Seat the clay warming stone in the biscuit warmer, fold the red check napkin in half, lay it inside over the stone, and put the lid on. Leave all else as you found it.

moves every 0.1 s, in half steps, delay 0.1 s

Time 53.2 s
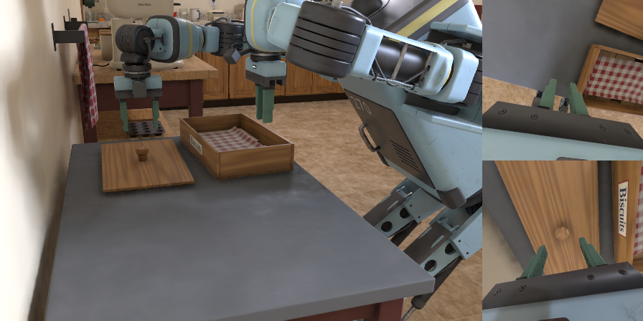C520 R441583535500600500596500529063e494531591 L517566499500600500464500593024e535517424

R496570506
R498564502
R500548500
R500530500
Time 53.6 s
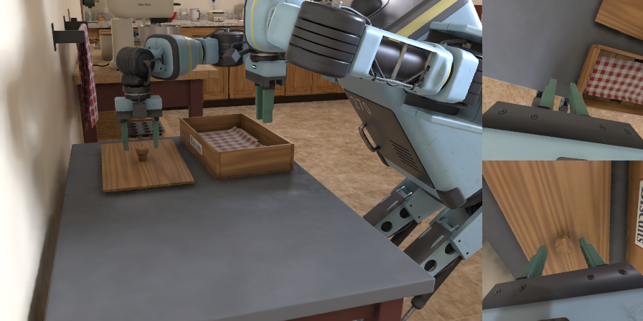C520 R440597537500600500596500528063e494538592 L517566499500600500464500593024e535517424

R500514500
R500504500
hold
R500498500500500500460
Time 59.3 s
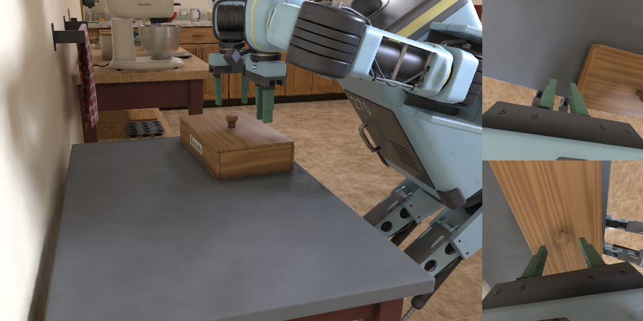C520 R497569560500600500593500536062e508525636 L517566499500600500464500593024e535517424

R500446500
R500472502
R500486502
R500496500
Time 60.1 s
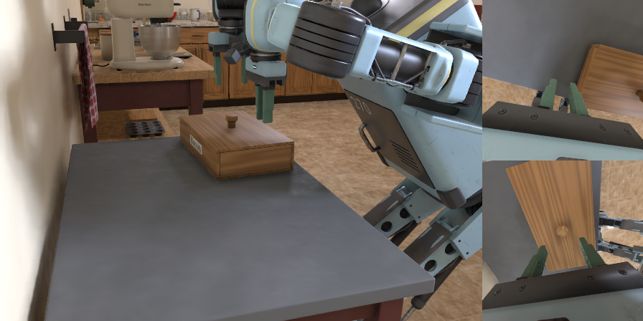C520 R497558560500600500593500536062e509519635 L517566499500600500464500593024e535517424

hold
hold
hold
hold
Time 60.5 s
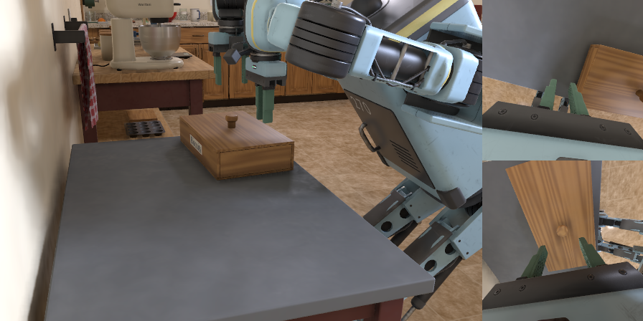C520 R497558560500600500593500536062e509519635 L517566499500600500464500593024e535517424

done
